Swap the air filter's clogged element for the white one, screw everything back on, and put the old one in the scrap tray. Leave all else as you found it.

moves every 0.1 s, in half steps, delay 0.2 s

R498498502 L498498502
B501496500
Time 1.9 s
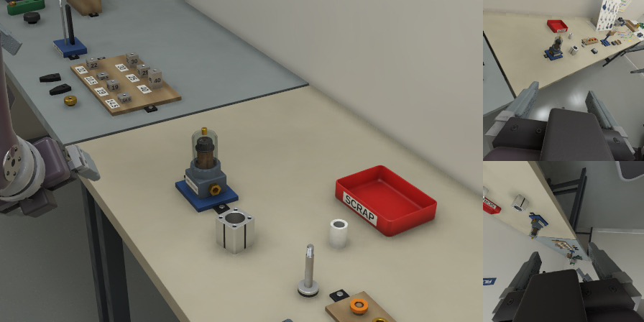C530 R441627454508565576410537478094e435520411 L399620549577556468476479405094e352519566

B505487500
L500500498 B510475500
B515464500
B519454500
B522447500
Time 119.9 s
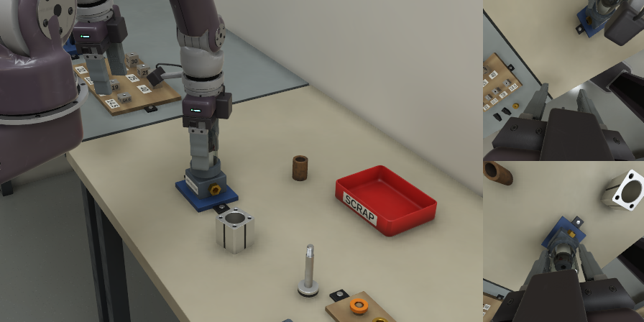C530 R487662532500600500488500401057e470545499 L442639557510599507471510405058e417516537

R500498500500388500500
R498498498500388500500
R498498498500388500500
R498496500500390498500
R498498500500390498500
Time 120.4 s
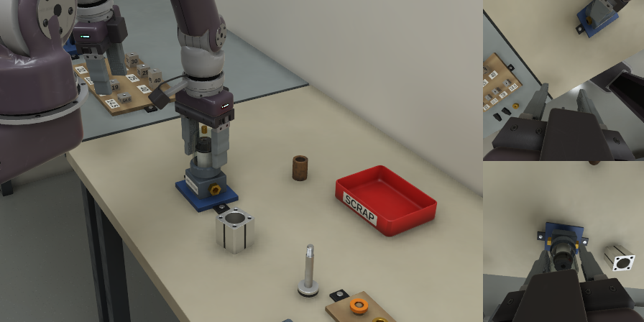C530 R487662531500600500580500440057e471545499 L442639557510599507471510405058e417516537

R498498498500388500500
R500498498500388500500
R500498498500390500500
R498498498500390498500
R498498498500388498500
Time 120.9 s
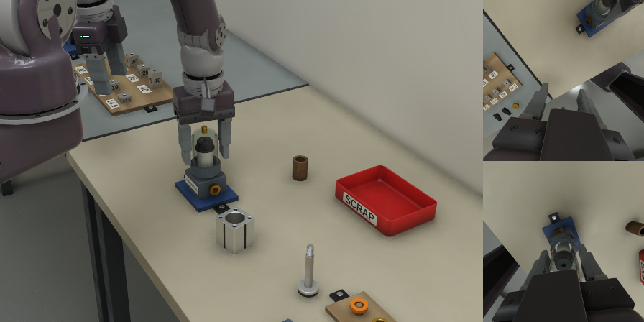C530 R487662532500600500592500540057e471545499 L442639557510599507471510405058e417516537

R498496498500388500500
R498498498500390500500
R498498500500388498500
R498498500500390498500
R500496498500414500500
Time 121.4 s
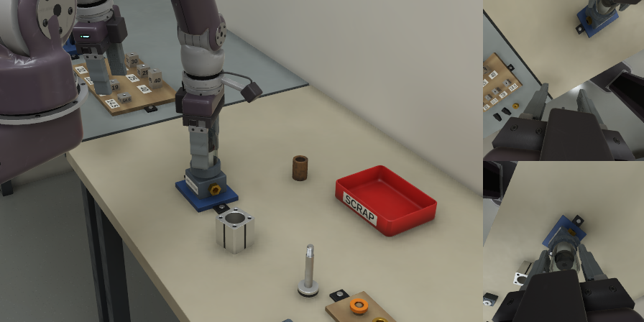C530 R487662531500600500512500599057e471544499 L442639557510599507471510405058e417516537

R500498498500460500500
R498498498500490500500
hold
R498498500500500500460
R500500500500500500460
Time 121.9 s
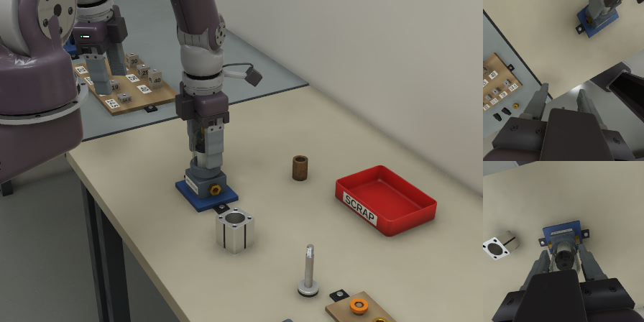C530 R487662531500600500454500589057e471544499 L442639557510599507471510405058e417516537

R500498498500502500460
R501498496500502500490
R501498496500526500490
R501498496500570500490
R501500496500600500500
